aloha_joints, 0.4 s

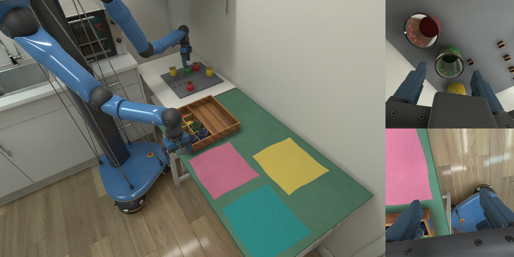R joints -7 35 60 0 -95 -143, 636 -151 162, 0 0 -100, -50 -87 0, 94. L joints 75 15 83 0 -97 -61, 195 647 106, 1 0 -100, 24 -97 1, 76. Torso joints 774. Base. Camera 1019 -601 920, -39 58 -71, 87 49 -7
[1.313, 0.255, 1.442, 0.008, -1.699, -1.072, 0.81, -0.116, 0.617, 1.043, -0.001, -1.661, -2.504, 1.00, 0.774, 0.000, 0.000, 0.000]

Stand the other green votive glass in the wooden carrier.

[1.314, 0.258, 1.338, 0.005, -1.593, -1.072, 0.81, -0.116, 0.617, 1.043, -0.001, -1.662, -2.503, 1.00, 0.774, 0.000, 0.000, 0.000]
